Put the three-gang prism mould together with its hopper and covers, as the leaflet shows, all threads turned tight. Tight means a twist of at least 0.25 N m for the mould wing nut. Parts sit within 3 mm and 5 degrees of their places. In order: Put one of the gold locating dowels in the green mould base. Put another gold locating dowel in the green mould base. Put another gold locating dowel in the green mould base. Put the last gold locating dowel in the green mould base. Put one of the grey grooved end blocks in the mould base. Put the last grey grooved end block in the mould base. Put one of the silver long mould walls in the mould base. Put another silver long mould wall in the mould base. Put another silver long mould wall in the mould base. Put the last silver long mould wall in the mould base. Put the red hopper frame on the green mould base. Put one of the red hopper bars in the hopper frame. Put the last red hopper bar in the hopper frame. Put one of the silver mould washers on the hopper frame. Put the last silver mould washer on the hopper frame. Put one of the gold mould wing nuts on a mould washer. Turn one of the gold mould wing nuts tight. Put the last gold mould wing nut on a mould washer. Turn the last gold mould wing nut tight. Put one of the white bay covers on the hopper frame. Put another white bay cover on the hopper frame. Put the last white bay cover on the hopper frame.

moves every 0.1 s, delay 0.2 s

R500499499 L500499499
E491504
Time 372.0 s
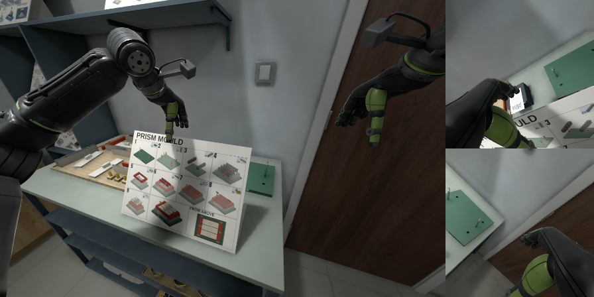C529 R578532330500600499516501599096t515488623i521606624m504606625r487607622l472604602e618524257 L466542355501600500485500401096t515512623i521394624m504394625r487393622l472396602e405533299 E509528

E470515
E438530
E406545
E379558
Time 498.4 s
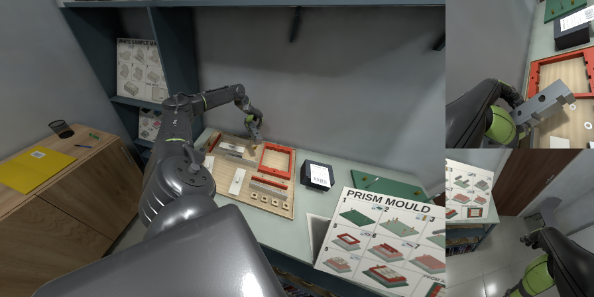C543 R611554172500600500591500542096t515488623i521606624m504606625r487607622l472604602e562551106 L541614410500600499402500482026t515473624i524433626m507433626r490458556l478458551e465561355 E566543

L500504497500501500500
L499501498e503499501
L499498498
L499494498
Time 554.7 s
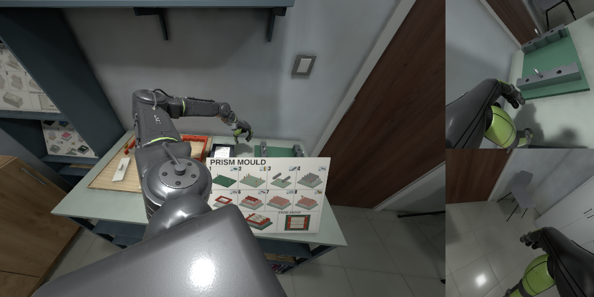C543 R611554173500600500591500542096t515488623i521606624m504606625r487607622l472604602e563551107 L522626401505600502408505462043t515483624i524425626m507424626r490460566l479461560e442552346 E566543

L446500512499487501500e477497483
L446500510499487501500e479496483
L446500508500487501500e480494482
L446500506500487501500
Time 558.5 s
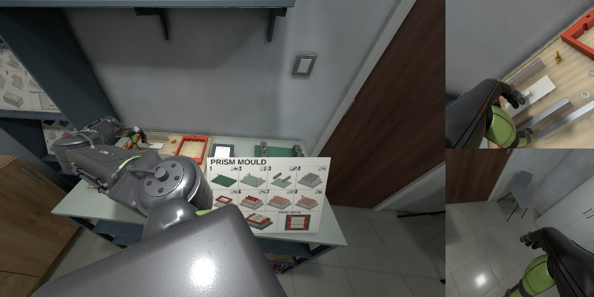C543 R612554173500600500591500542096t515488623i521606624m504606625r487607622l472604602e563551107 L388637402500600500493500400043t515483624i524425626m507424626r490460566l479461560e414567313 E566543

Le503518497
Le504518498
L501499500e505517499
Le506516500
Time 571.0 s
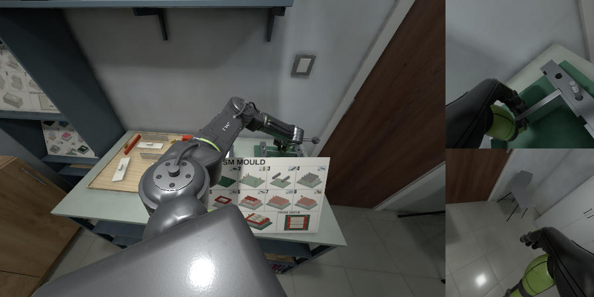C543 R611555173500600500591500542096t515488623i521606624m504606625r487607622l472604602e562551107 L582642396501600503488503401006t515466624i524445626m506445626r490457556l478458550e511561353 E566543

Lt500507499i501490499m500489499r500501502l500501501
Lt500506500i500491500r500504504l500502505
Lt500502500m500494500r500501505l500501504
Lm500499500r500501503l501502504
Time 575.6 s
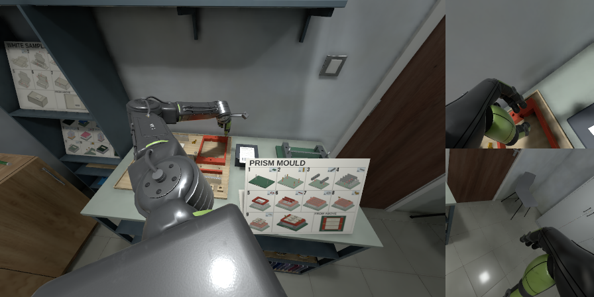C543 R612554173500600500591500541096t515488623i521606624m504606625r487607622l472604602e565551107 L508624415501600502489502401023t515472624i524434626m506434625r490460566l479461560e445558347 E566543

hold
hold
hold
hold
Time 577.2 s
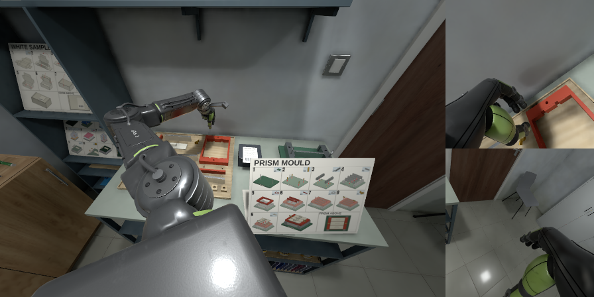C543 R612554173500600500591500542096t515488623i521606624m504606625r487607622l472604602e563551107 L479614421501600501490501401023t515472624i524434626m506434625r490460566l479461560e429562335 E566543

L450503512499500501500
L452511512
L454517512
L455522511e503511502
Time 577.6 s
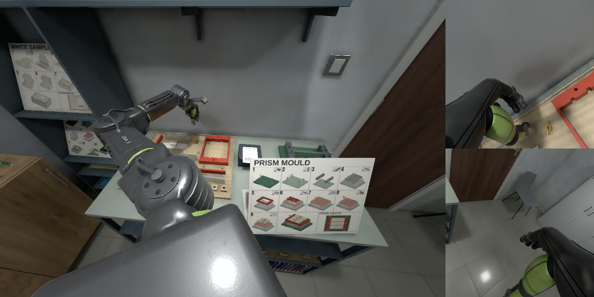C543 R612554173500600500591500542096t515488623i521606624m504606625r487607622l472604602e563551107 L457614427500600500490500401023t515472624i524434626m506434625r490460566l479461560e426563332 E566543

L457525510e506513503
L463529509e510513507
L470530507e513514510
L482526504500500501500
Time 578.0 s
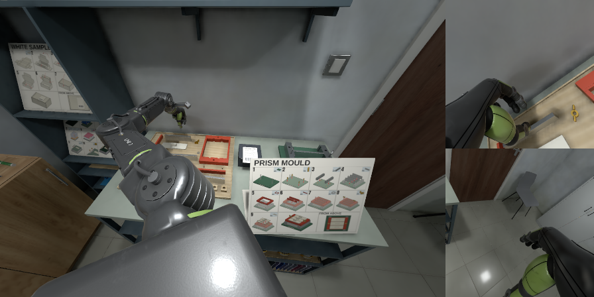C543 R612554173500600500591500542096t515488623i521606624m504606625r487607622l472604602e563551107 L437625432501600500490500401023t515472624i524434626m506434625r490460566l479461560e429568334 E566543

L493519502
L500509500
L501502499
hold
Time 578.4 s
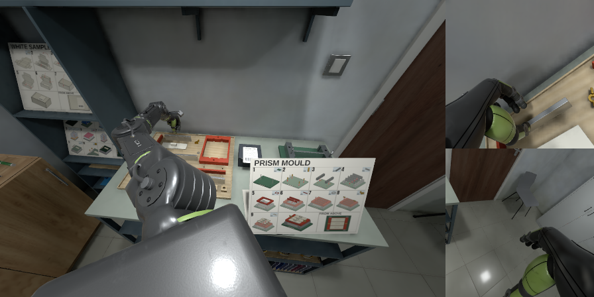C543 R612554173500600500591500542096t515488623i521606624m504606625r487607622l472604602e563551107 L430636434500600500490500401023t515472624i524434626m506434625r490460566l479461560e433572337 E566543

hold
L501508497501499499500
L501518496501499498500
L501520496
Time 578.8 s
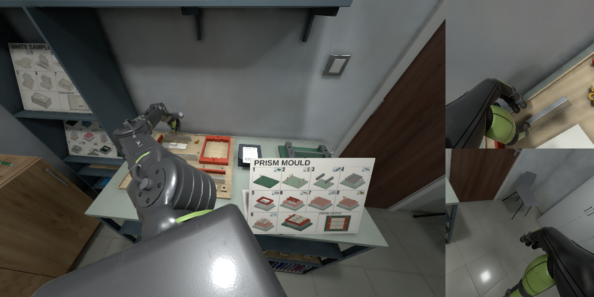C543 R612554173500600500591500542096t515488623i521606624m504606625r487607622l472604602e563551107 L430637434500600500490500401023t515472624i524434626m506434625r490460566l479461560e433573336 E566543

L501517498
L501510499
L501502500
hold
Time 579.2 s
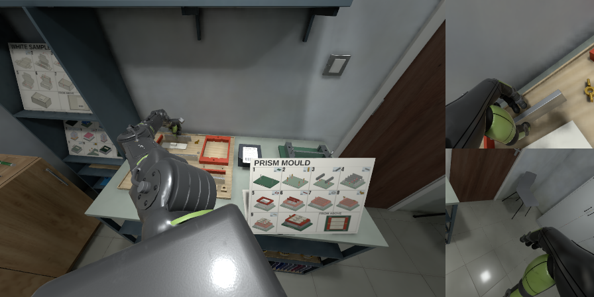C543 R612554173500600500591500542096t515488623i521606624m504606625r487607622l472604602e563551107 L430646432502600501491501400023t515472624i524434626m506434625r490460566l479461560e435578336 E566543

hold
Lt500496500i500506500m500505500
hold
Lt500496500i500506500m500505500
Lt500496500i500506500m500505500
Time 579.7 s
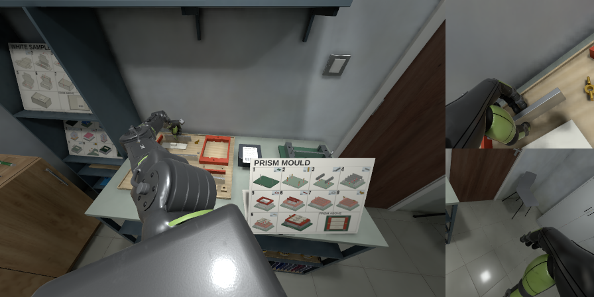C543 R612554173500600500591500542096t515488623i521606624m504606625r487607622l472604602e563551107 L430646433502600501491501400018t515470624i524437626m506437625r490460566l479461560e435578337 E566543

Lt500496500i500506500m500505500
Lt500496500m500505500
Lt500501500i499501499m500505500
Lt501496499i499505499m500502499
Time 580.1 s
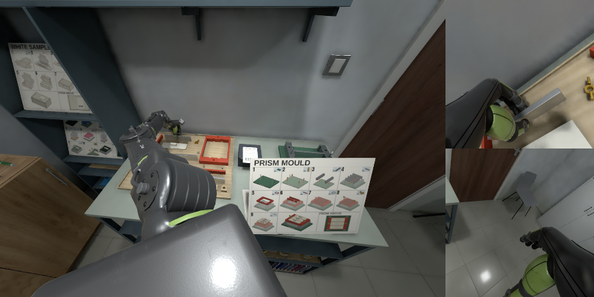C543 R612554173500600500591500542096t515488623i521606624m504606625r487607622l472604602e563551107 L430646433502600501491501400008t515466624i524443626m506443625r490460566l479461560e435578337 E566543

Lt501487496i498508497m500504497r500500498l500499498
Lt502480493i498510496m500506496r500500497l501500497
L501497499t502479492i498511496m499508496r500500497l501500497
L502487499r500500497l501499497
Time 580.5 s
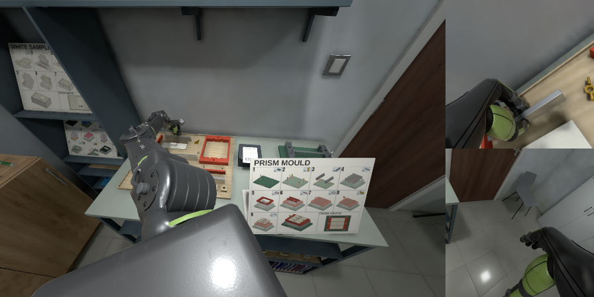C543 R612554173500600500591500542096t515488623i521606624m504606625r487607622l472604602e563551107 L430646433502600501491501400006t515465624i524445626m506444625r490460565l479461558e435578337 E566543

L506475499i497512496m499509496r500500497l501500498
L522469497r500500497l500500498
L538470494t503481493r500500497l500500498
L548477493
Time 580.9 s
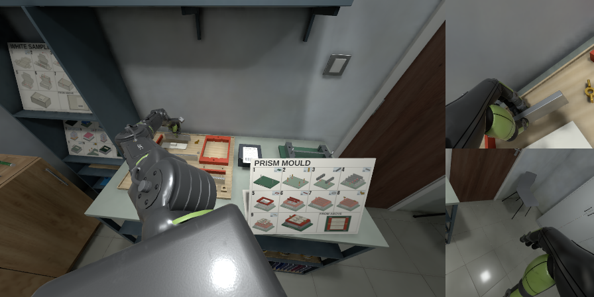C543 R612554172500600500591500542096t515488623i521606624m504606625r487607622l472604602e563551107 L432640432502600501491501400005t514464624i524445626m506444625r490460561l479461555e430573334 E566543

L553485493r500499498l500499498
L555489493
L554489493500501500500e506494507
L553488492r499499499l500499499e509495510
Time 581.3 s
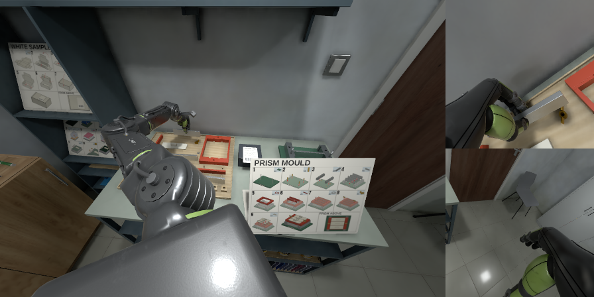C543 R612554173500600500591500542096t515488623i521606624m504606625r487607622l472604602e563551107 L456631429501600501490501400005t514464624i524445626m506444625r490459558l479460552e429566334 E566543

L554488492e512495512
L553488491
L553488492r500499499
L553489492500501500500
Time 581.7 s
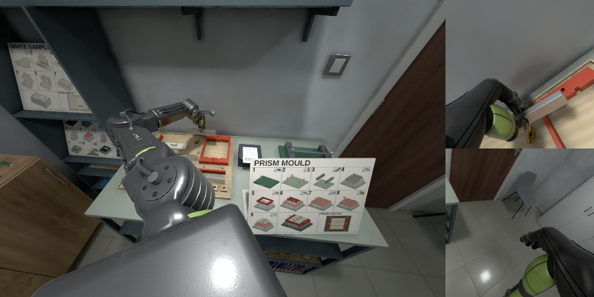C543 R612554173500600500591500542096t515488623i521606624m504606625r487607622l472604602e563551107 L476628426501600501490501401005t514464624i524445626m506444625r490458557l478459552e433564339 E566543

L553489492
L553488491
L553488491
L553488491
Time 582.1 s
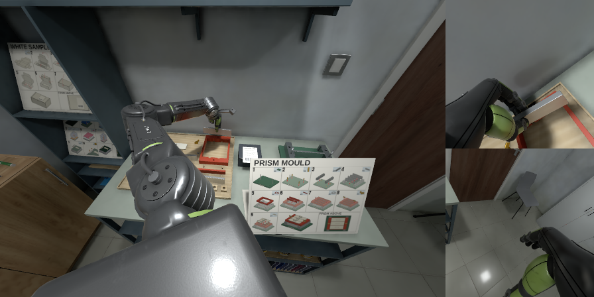C543 R612554173500600500591500542096t515488623i521606624m504606625r487607622l472604602e563551107 L499624423501600500489501401005t514464624i524445626m506444625r490458556l478459551e443559347 E566543

L553488492500501500500
L552488492
L553488491
L552488491
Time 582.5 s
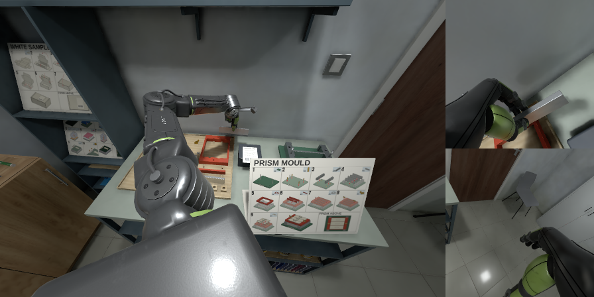C543 R611554173500600500591500542096t515488623i521606624m504606625r487607622l472604602e563551107 L526620419501600500488500401005t514464624i524445626m506444625r490458556l478459551e459553354 E566543

L552489491500501500500
L548493491e545490505
L543499492e543491502
L527507495e531499501
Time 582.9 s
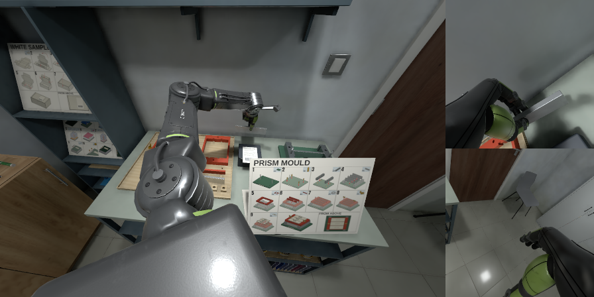C543 R611554173500600500591500542096t515488623i521606624m504606625r487607622l472604602e562551107 L548618416500600500487500401005t514464624i524445626m506444625r490458556l478459551e478549358 E566543

L510513497
L500509499
L498501499
hold
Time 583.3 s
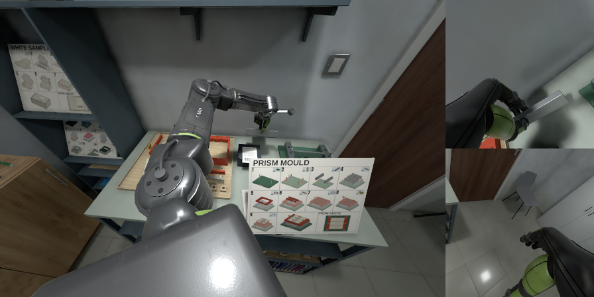C543 R611554173500600500591500542096t515488623i521606624m504606625r487607622l472604602e562551107 L555622415500600500487500401005t514464624i524445626m506444625r490458556l478459551e486549358 E566543

hold
hold
hold
L499496499
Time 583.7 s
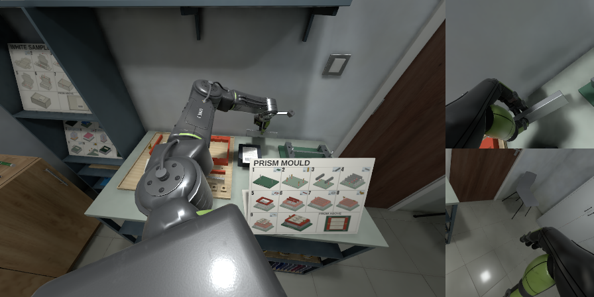C543 R611554173500600500591500542096t515488623i521606624m504606625r487607622l472604602e562551107 L556623415500600500487500401005t514464624i524445626m506444625r490458556l478459551e487549358 E566543

hold
hold
L499496498
hold
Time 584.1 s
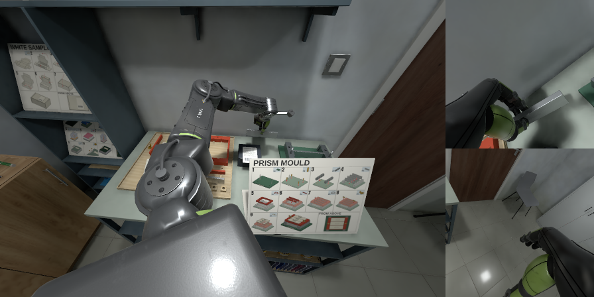C543 R611554173500600500591500542096t515488623i521606624m504606625r487607622l472604602e562551107 L555622415500600500487500401005t514464624i524445626m506444625r490458556l478459551e486549358 E566543

hold
B503499500
B510494500
B521488500
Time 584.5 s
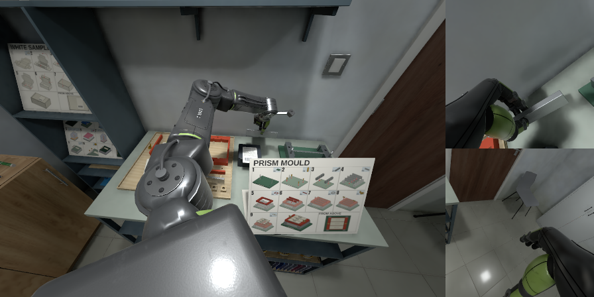C543 R611554173500600500591500542096t515488623i521606624m504606625r487607622l472604602e563551107 L556622415500600500487500401005t514464624i524445626m506444625r490458556l478459551e487549358 E566543

B532482500
B541477500
B548473500
B552471500
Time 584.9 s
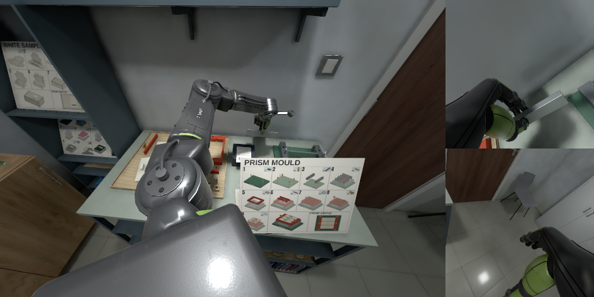C543 R612554172500600500591500541096t515488623i521606624m504606625r487607622l472604602e560551107 L556622414501600500487500401005t514464624i524445626m506444625r490458556l478459551e485549358 E566543

B554471500
B553471500
B550472500
B544475500
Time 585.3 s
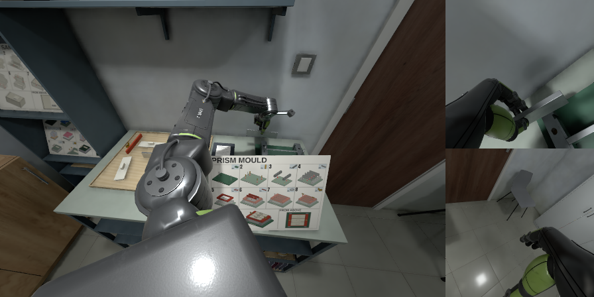C543 R611554173500600500591500542096t515488623i521606624m504606625r487607622l472604602e562551107 L555622415500600500487500401005t514464624i524445626m506444625r490458556l478459551e486549358 E566543

B537480500
B528485500
B517490500
Lm500510494r500499499
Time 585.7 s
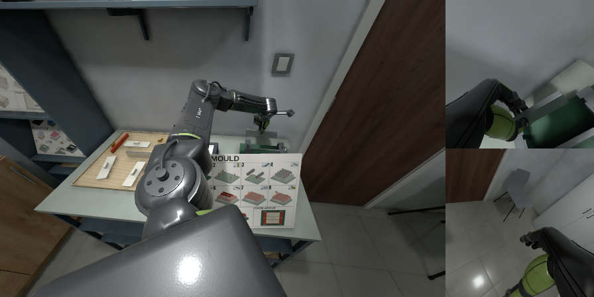C543 R610555172499600500591501542096t515488623i521606624m504606625r487607622l472604602e560552107 L554622415500600500487500401005t514464624i524445626m506444625r490458556l478459551e484549358 E566543

hold
hold
hold
hold
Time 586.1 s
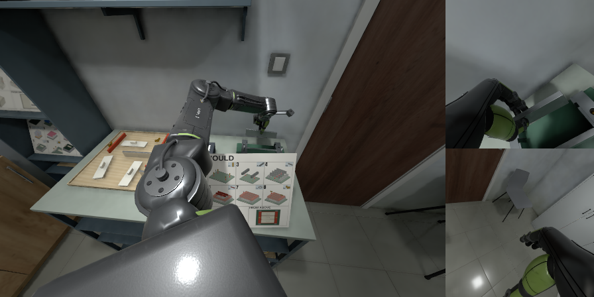C543 R611554172500600500591500542096t515488623i521606624m504606625r487607622l472604602e562552107 L555622415501600500487500401005t515465624i524445626m507444625r490457556l478459551e486549358 E566543

hold
hold
hold
hold
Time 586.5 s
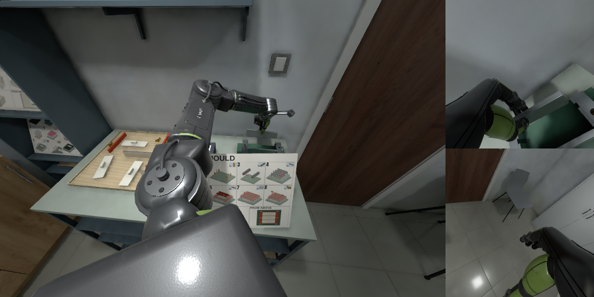C543 R611555173499600500591501542096t515488623i521606624m504606625r487607622l472604602e562551107 L555623415500600500487500401005t515465624i524445626m507444625r490457556l478459551e486549358 E566543

hold
L499504499
L499512499
L498513499
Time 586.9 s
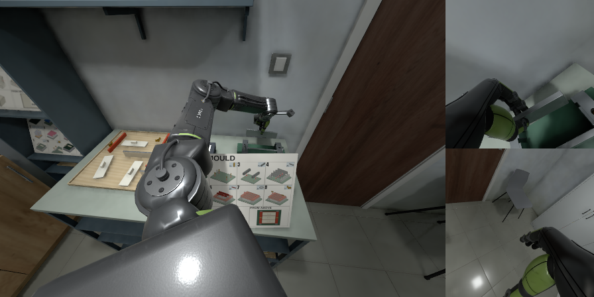C543 R611554173500600500591500542096t515488623i521606624m504606625r487607622l472604602e562551107 L555623415500600500487500401005t515465624i524445626m507444625r490457556l478459551e487550358 E566543

L498510499
L498504499
hold
hold
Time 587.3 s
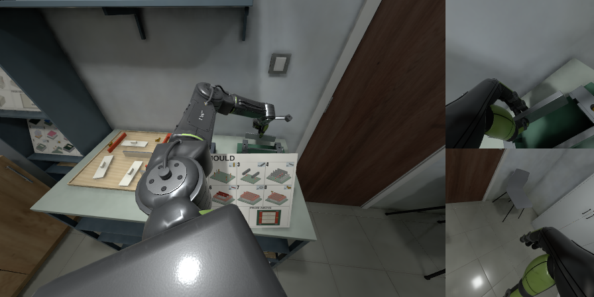C543 R611554173500600500591500542096t515488623i521606624m504606625r487607622l472604602e562551107 L555629415500600500487500401005t515465624i524445626m507444625r490457556l478459551e487552358 E566543

hold
L502498498497499501500
L504500498493498503500
L506501498490498504500t504481493
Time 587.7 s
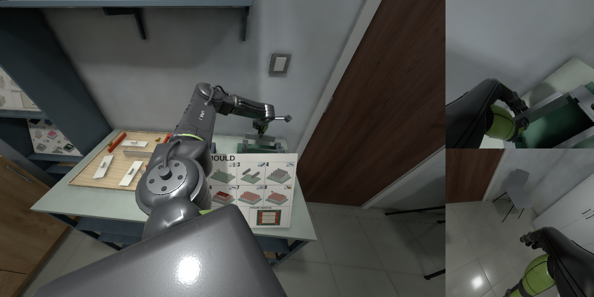C543 R611554173500600500591500542096t515488623i521606624m504606625r487607622l472604602e562551107 L555629415500600498488498401005t515465624i524445626m507444625r490457556l478459551e488552358 E566543

L506501497489497504500
L505501497491497503500
L504500498493498502500
L502500498
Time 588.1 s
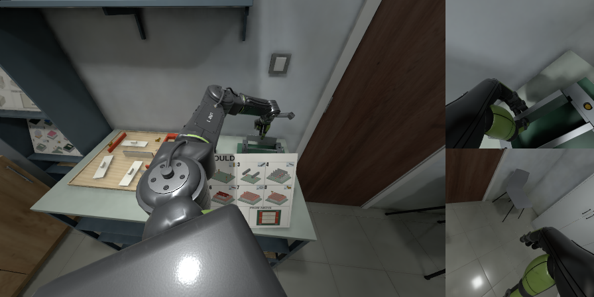C543 R611554173500600500591500542096t515488623i521606624m504606625r487607622l472604602e562551107 L557631414495598483492482402005t515465624i524445626m507445625r490457556l478459551e497554357 E566543

L500501498
L499501500500498500500
L499500501500497500500
L500501500500498498500
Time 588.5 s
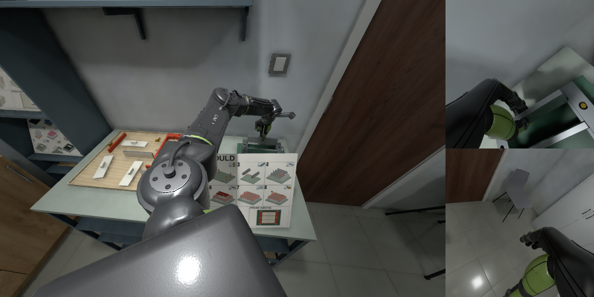C543 R611554173500600500591500542096t515488623i521606624m504606625r487607622l472604602e562551107 L558633414494598479495479402005t515465624i524445626m507445625r490457556l478459551e500555356 E566543

L501501500500499496500
L501500500500501496500
L501501500501503498500
L500501500504503499500
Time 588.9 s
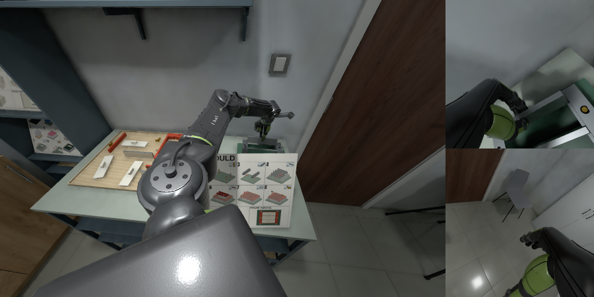C543 R611554173500600500591500542096t515488623i521606624m504606625r487607622l472604602e562551107 L559634414499598479494479402005t515465624i524446626m507445624r490457556l478459551e500556356 E566543

L500502497508501499500
L499504494512500498500
L498505493513499497500
L498505495509499498500i498510496m498508496
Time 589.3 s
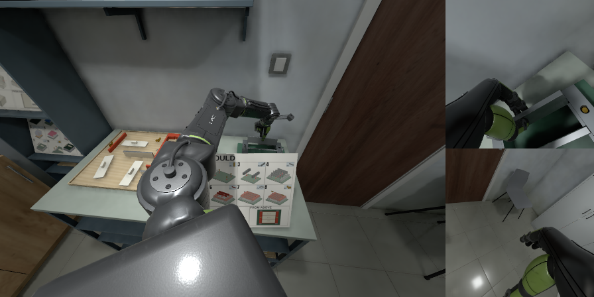C543 R611554173500600500591500542096t515488623i521606624m504606625r487607622l472604602e563551108 L559634414500600490492491401005t515465624i524446626m507445624r490457556l478459551e496555358 E566543

hold
hold
hold
L499489499m500507497
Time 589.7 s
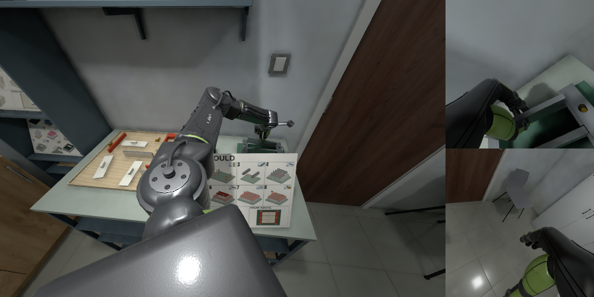C543 R611554173500600500591500542096t515488623i521606624m504606625r487607622l472604602e562551107 L558636413502600498493498400005t515465624i525446626m505445624r490457556l478459551e493555357 E566543

L500481499
L501477499
L498478498
L492483501502500500500
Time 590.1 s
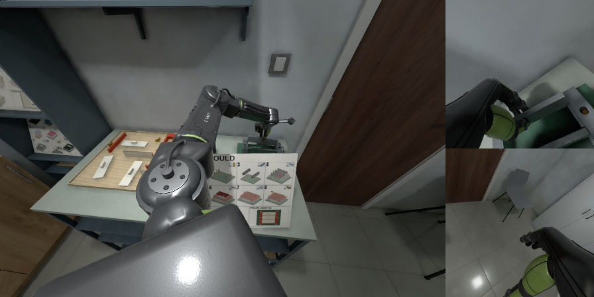C543 R611554173500600500591500542096t515488623i521606624m504606625r487607622l472604602e562551107 L559631413502600498493498400005t515465624i525446626m506444625r490457556l478459551e491553357 E566543

L488488503504500499500
L490494503
L496496500
hold
